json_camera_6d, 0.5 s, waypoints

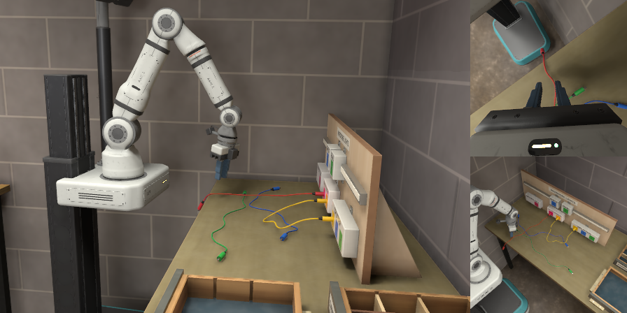R -51 69 1547, -16 94 31, 59 -16 79, 26. Base. Camera 476, 2 -98 -21
{"arm": {"position": [-0.051, 0.069, 1.547], "rotation": [-0.790, -0.311, 0.528, 0.591, -0.156, 0.791], "gripper": 0.026}, "base": [0.000, 0.000, 0.000]}

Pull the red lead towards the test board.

{"arm": {"position": [-0.069, 0.114, 1.566], "rotation": [-0.861, -0.282, 0.423, 0.479, -0.170, 0.861], "gripper": 0.026}, "base": [0.000, 0.000, 0.000]}
